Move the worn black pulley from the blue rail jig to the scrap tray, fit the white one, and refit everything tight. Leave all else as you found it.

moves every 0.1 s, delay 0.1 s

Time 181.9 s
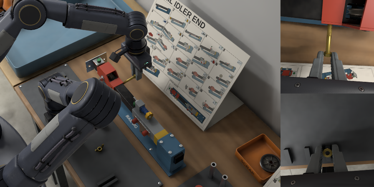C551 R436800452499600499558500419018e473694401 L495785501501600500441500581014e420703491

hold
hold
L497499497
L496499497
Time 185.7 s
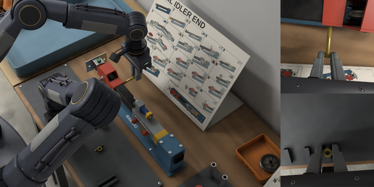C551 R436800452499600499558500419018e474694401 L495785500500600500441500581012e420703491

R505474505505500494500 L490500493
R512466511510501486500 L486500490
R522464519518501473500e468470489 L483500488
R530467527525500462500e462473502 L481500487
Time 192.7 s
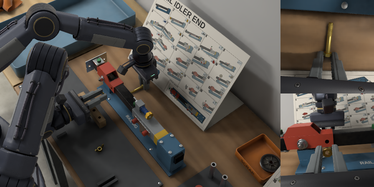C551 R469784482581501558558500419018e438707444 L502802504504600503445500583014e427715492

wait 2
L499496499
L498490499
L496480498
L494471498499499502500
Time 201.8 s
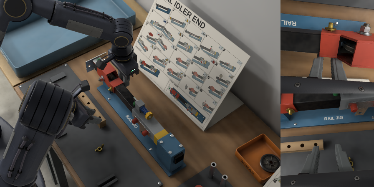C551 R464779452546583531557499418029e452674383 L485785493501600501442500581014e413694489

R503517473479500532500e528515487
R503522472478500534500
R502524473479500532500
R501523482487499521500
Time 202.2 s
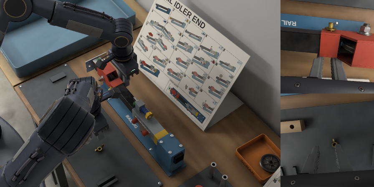C551 R466787440503600502557500418029e462680376 L485785493501600501442500581014e413694489

R499518492494499509500
R498510497498500502500
R499503499
hold
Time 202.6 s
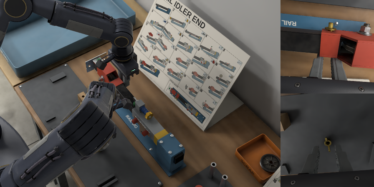C551 R466793437489599493558501418029e471687379 L485785493501600501442500581014e413694489

hold
R500507500
R500514500
R499518499
R499515499
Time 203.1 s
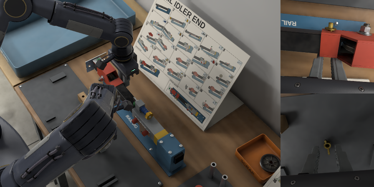C551 R467796437489599493557500418029e473688381 L485785493501600501442500581014e413694489

R499510499500500499500
hold
hold
hold
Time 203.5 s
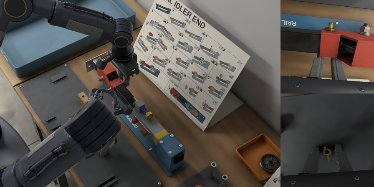C551 R467801437490599493557500418029e474690383 L485785493501600501442500581014e413694489

R499499500500500500471
hold
hold
hold
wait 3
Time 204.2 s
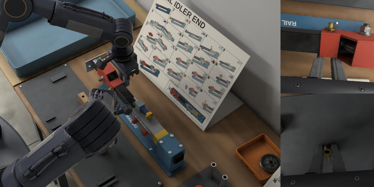C551 R467801437490599493558500418014e474690383 L485785493501600501442500581014e413694489

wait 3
R499494500
R498487500500500499500
R499476505502499494500
R499469511505498487500
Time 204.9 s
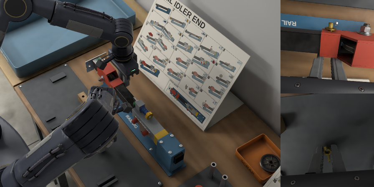C551 R467796438493600494558499418014e471687381 L485785493501600501442500581014e413694489

R500467522509496473500
R500470532513495462500
R499471539515494455500
R499474540515492453500
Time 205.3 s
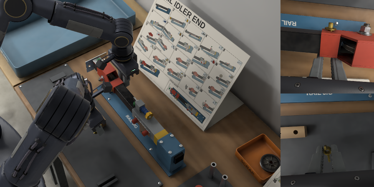C551 R467783449540591511559484421014e456677386 L485785493501600501442500581014e413694489

R499482543512488453500e474506569
R499490545508484453500e476521586
R500500546502481453500e471537595
R500506546498480454500
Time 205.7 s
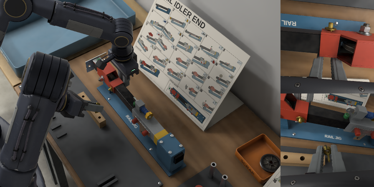C551 R467779467582547534555454430014e444683418 L485785493501600501442500581014e413694489

R502509542497482460500
R505509536497485467500
R509507523498492481500
R510505512499497491500
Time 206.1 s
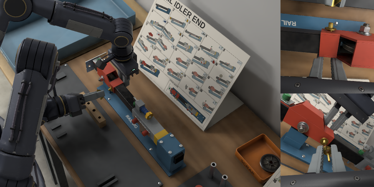C551 R469782482586510550542430442014e433701441 L485785493501600501442500581014e413694489

R507502504
R503501500
hold
hold
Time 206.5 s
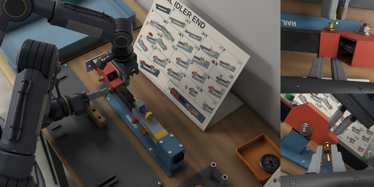C551 R470783484586508550541429442014e434702442 L485785493501600501442500581014e413694489

R501499500
R503499501
R504499502
R503499502
hold
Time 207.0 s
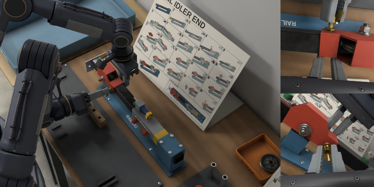C551 R472783484586508550540429442014e434702442 L485785493501600501442500581014e413694489

hold
hold
R500499500
R501499500
R501499500
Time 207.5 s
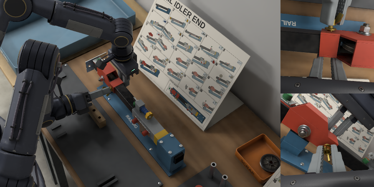C551 R472783485586508550540429442014e434702441 L485785493501600501442500581014e413694489

R501499500503499502500
R501499500518500512500
R501499500535500524500e529500490
R501499500544500530500
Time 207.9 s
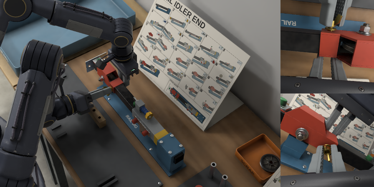C551 R473783485585510552550452428014e440702439 L485785493501600501441500581014e413694489

R501499499546500532500
R500499499546500531500e537509487
R500499499547500532500
R501500500547500532500e526512492
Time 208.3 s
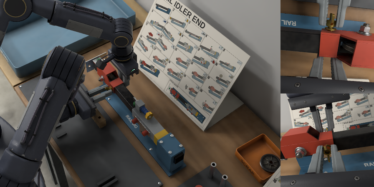C551 R473783485580512559557519420014e451703436 L485785493501600501441500581014e413694489

R500499500542500529500e508505499
R499499499528500520500e496500503
R498499499511500508500e491497504
R497500498e489497504
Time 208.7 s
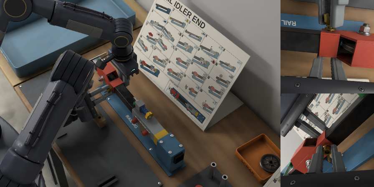C551 R473783484576509564541571442014e455705435 L485785493501600501442500581014e413694489

Re490497504
hold
hold
hold
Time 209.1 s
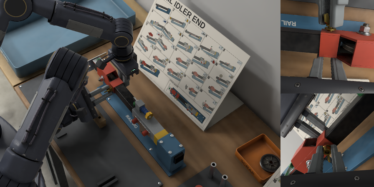C551 R473783484576509564541571442014e452704436 L485785493501600501442500581014e413694489

hold
R498499499500500500516
R499499499
hold
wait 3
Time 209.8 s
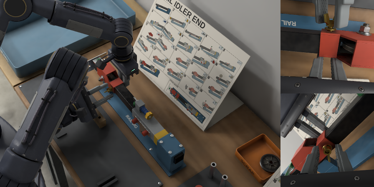C551 R473783484576509564541571442030e453704436 L485785493501600501442500581014e413694489

R499499499499500499518
R500498498492500493500
R501496497482500486500
R502494495470501478500
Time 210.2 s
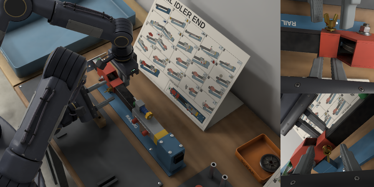C551 R473782484577509563547559434048e449703436 L485785493501600501442500581014e413694489

R502492494463501472500
R502493494465501474500
R502494494475501481500
R506492490486501489500
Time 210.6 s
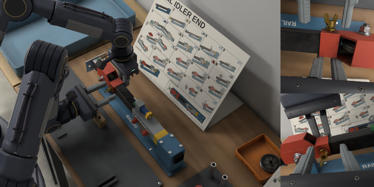C551 R474780482581509558558506419048e439698437 L485785493501600501442500581014e413694489

R510491485495500496500
R512499482
R511511483
R506523488
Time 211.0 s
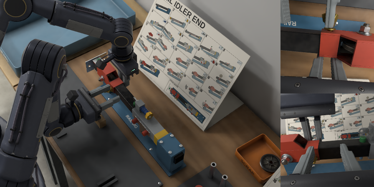C551 R479779476581509558558500419048e441697436 L485785493501600501441500581014e413694489

R501528497e508529519
R494524507e502525517
R488513515e495514511
R486498518e491499503
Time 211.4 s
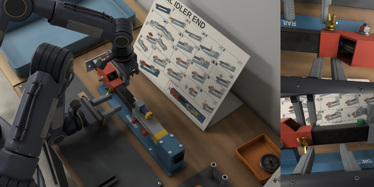C551 R478788478582508557557500418047e441706442 L485785493501600501442500581014e413694489

R487487516
R493475509
R499470501
R505475491
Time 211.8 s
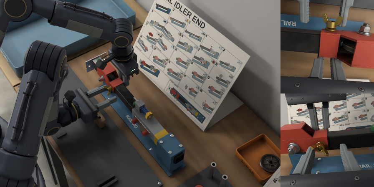C551 R475780482581508558558500418048e438699438 L485785493501600501442500581012e413694489

R510489483
R513504481
R511515483
R506525490
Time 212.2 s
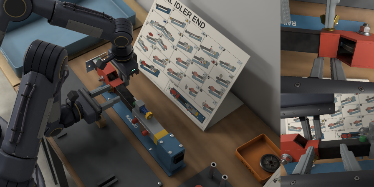C551 R478779477581509558558501419048e441696435 L485785493501600501441500581012e413694489

R500530499
R494523508
R488510515
R487494517
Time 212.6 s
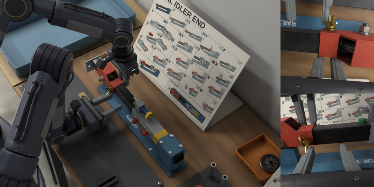C551 R478788478581508558558501418048e442706442 L485785493501600501442500581012e413694489

R488484515
R493474508e498477484
R499470500
R507476489
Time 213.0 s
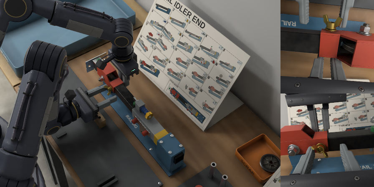C551 R475780482581509557558500418048e439698437 L485785493501600501442500581012e413694489

R511491482
R512506481
R510518485
R505527492
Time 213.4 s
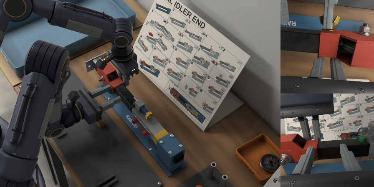C551 R479780476581508558558501418048e443698436 L485785493501600501441500581012e413694489

R499530501
R492522510
R487507517
R487491517
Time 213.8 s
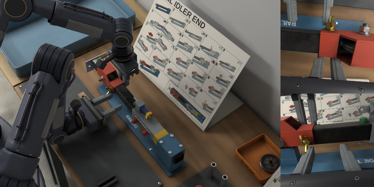C551 R478789478581508557558500418047e443706442 L485785493501600501442500581012e413694489

R489481513
R495472505
R501470497 L499499499500500499500
R507478488
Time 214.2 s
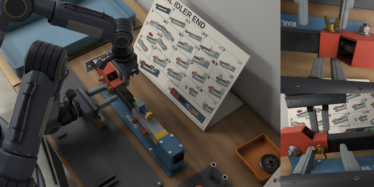C551 R475779482581509558558500418048e439698437 L485785493501600501442500581012e412694489

R512493482e512493489
R512509483e514508501
R509520486
R503528495
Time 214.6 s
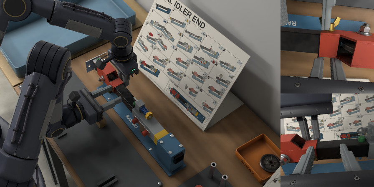C551 R479779477581508558558501419048e443697434 L485785493501600501442500581012e412694490

R497530503
R491520511
R487505517
R487489516
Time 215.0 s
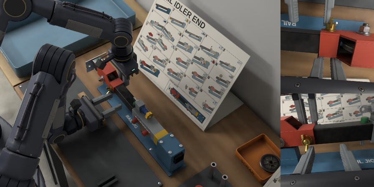C551 R477789480582508557557501418047e442707442 L485785493501600501442500581012e412694490

R491478511
R496475504
R498477501
R501482497
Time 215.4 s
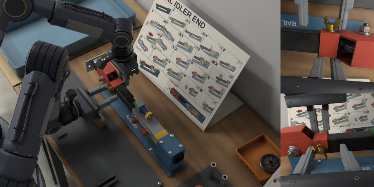C551 R475780483581509558558500418048e440699437 L485785493501600500442500581012e412694490

R503488494
R503494495
hold
hold
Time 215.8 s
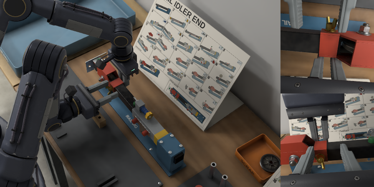C551 R476777482581509558558500419049e440696435 L485785493501600500442501581012e412694490

R503499495
R504499493
R504499493
hold
hold
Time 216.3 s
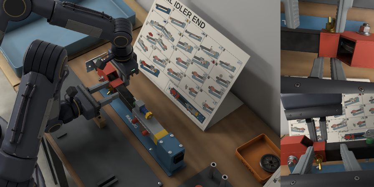C551 R477777481581509558559501419049e441696434 L485785493502600500442501581012e412694489

hold
L498500500501500501516
hold
hold
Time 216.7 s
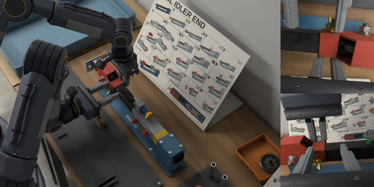C551 R477777481581509558559501419049e441696434 L485785493501600501442500581012e413694489

L498500500500500500500
hold
L499499499
R500500497 L499495499
